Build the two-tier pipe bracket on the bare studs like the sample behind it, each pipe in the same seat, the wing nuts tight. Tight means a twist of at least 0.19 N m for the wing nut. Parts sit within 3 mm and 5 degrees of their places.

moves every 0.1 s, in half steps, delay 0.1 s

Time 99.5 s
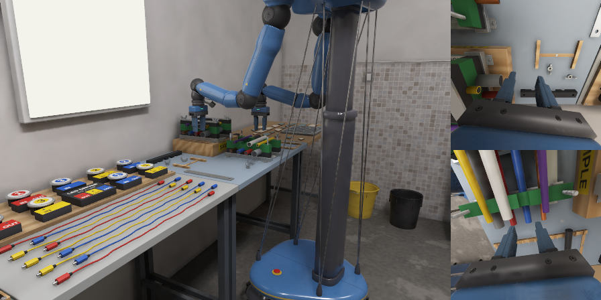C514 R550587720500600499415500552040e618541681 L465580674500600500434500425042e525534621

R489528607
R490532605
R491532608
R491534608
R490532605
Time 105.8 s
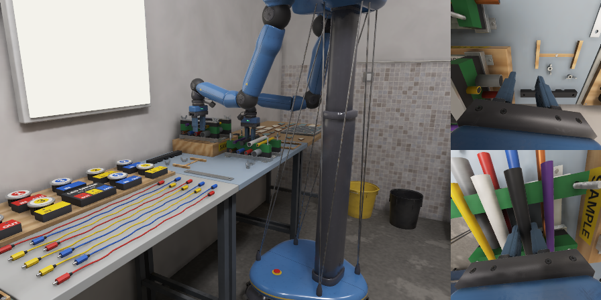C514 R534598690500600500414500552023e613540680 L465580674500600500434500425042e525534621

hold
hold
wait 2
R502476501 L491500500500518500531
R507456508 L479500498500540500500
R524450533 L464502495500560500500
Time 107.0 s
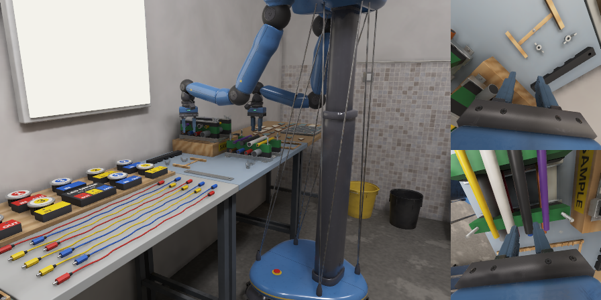C514 R547585709499600500414500552030e621541679 L449581672501600500400501501049e511527626

R561482586 L404504490501572503500
R557482582 L404506490502556501500
R545486564 L421504490500534500500
R530490545 L446502495499514502500
R517494524 L474500498499504502500
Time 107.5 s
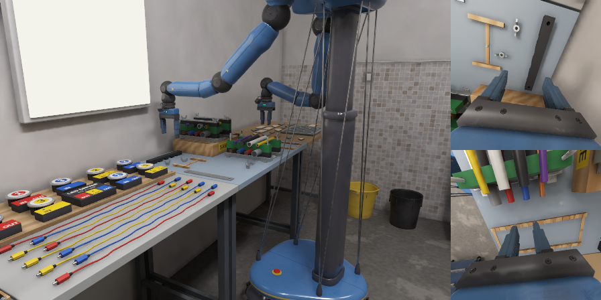C514 R562580729499600499414500552030e621541680 L425583669501600500414501551073e493512631

hold
L500498500
L500500500502500501500
L500500500
hold
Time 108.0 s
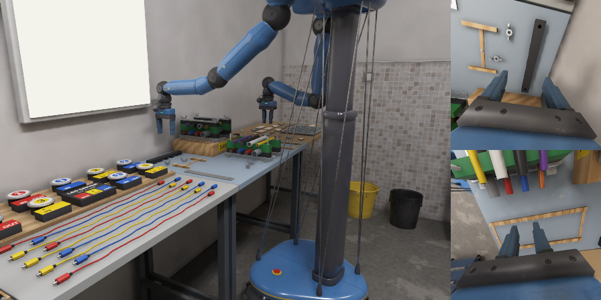C514 R563580731500600500414500552030e621541680 L423583669500600500414500552073e492511631

R500502500
R500508500e500508500 L502508501e500508500
R500522500e500524500 L502522501e500522500
R500536500e500536500 L500536500e499536502
R500548500e501542498 L500548500e499538502
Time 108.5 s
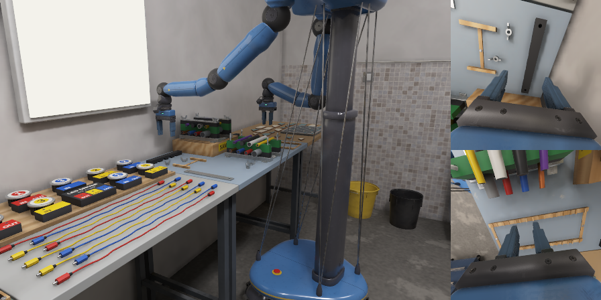C514 R563584731500600500414500552030e621545680 L424587669500600500414500552073e492515631

R500550500e503540499 L498550499e497538501
R500544500e501540498 L500542500e499538502
R500536500e500540500 L500536500e500540500
R501536498e500540500 L500536500e500540500
R500540500e500540500 L500538500e500540500
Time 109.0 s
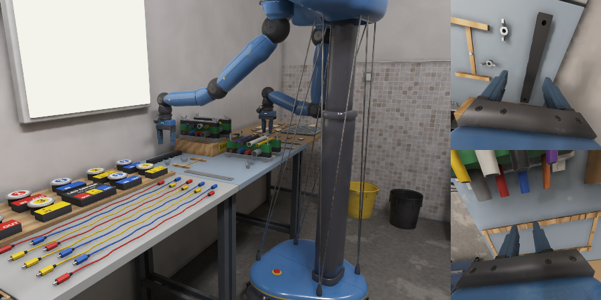C514 R563596731500600500414500552030e622557680 L423599669500600500414500552073e492526631

R500540500e500540500 L500540500e500540500
R500534500e499540502 L500536500e502542501
R500524500e496538503 L500524500e503542499
hold
hold
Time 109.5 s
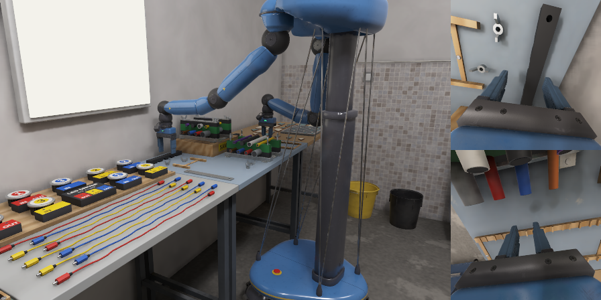C514 R563605731500600500414500552030e621566680 L423608669500600500414500552073e492536631

hold
L503502499
hold
L500504500
L500514500
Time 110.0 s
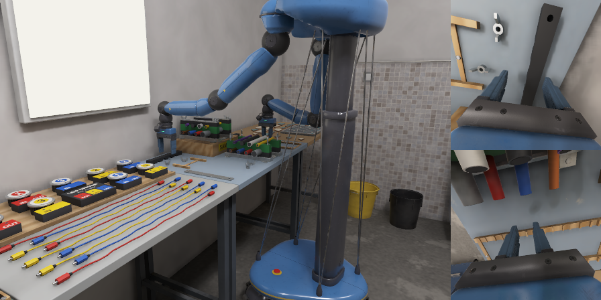C514 R563605731500600500414500552030e621566680 L423608669500600500414500552073e492536631

L500524500
L500528500
L499524502
L500514500
L500504500499500502500
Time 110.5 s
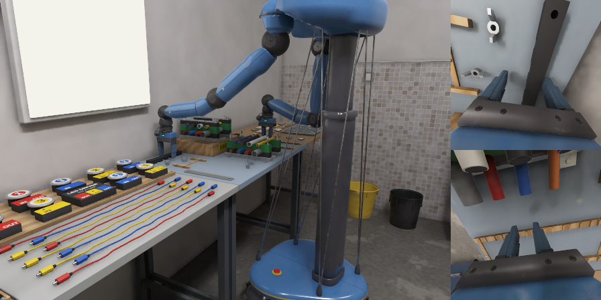C514 R563605731500600500414500552030e621566680 L423614669500600500414500552073e490533632

hold
L500498500500500500460
L500498500500500500460
L500500500500500500460
hold
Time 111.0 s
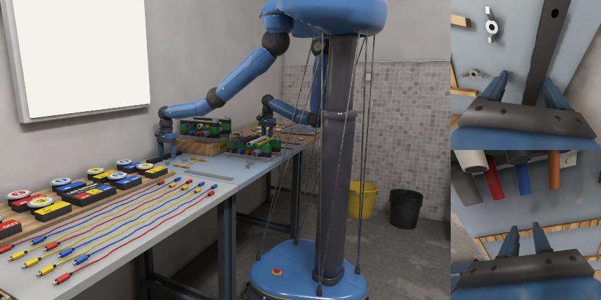C514 R563605731500600500414500552030e621566680 L423614669500600500414500552073e490533632

hold
hold
L501498498500500500460
L501500498500500500460
L500500500500500500465
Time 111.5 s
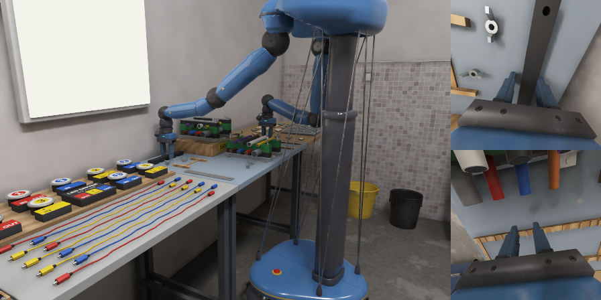C514 R563605731500600500414500552030e621566680 L423614669500600500414500552033e490533632

hold
hold
hold
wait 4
L502498501
hold
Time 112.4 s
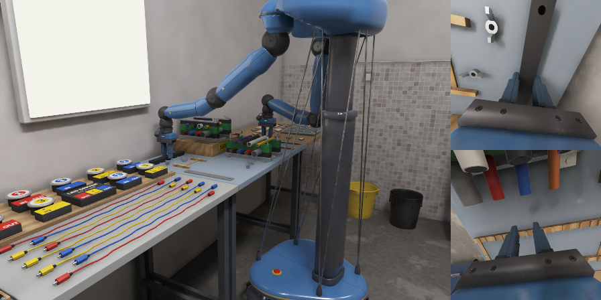C514 R563605731500600500414500552030e621566680 L423614669500600500414500552030e490533632

hold
hold
R500494500 L500494500
R500484500e500484500 L500482500e499482502
R500468500e501466498 L500466500e496462503
R503456499e500456500 L500452500e499456502
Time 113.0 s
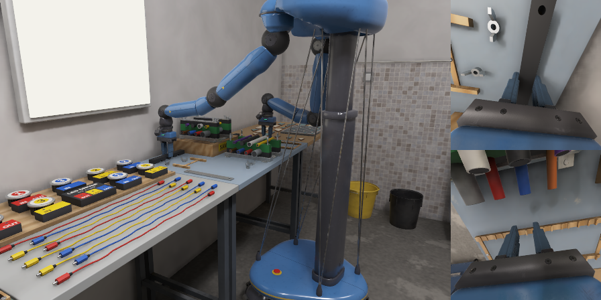C514 R563601731500600500414500552030e621562680 L423611670500600500414500552030e490530632

R503446499e499458502 L503444499e504462497
R501448498e499458502 L503448499e503462499
R500456500e500458500 L502456501e500458500
R500460500e500458500 L500460500e499456502
R500458500e500458500 L500458500e499458502
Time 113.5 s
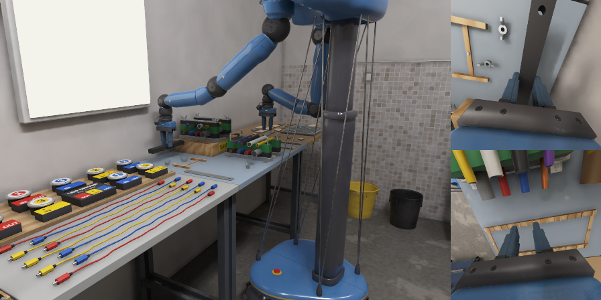C514 R563588731500600500414500552030e621550680 L423597670500600500414500552030e491518632

R500458500e500458500 L501456498e500458500
R500464500e501458498 L501460498e497454501
R503476499e504464497 L501474498e494456503
R503490499 L500490500
hold
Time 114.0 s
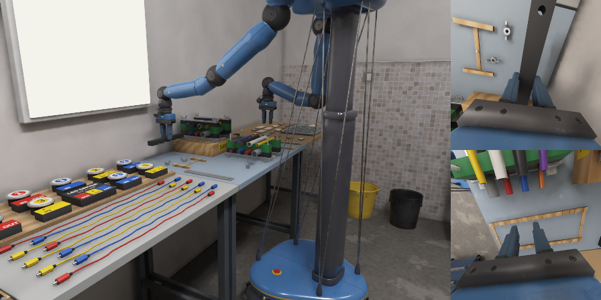C514 R563580731500600500414500552030e621541680 L423589670500600500414500552030e490508632

hold
hold
hold
L513478500500506500500
L527458500500512500500
